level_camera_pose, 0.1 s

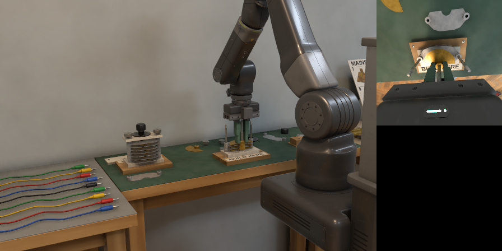R 164 428 1479, 0 100 0, 92 0 40, 18. Base. Camera 494, -1 25 97, 100 3 0
R541607620500600500592500540018 B500500500

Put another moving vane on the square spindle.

R541607620500600500592500540031
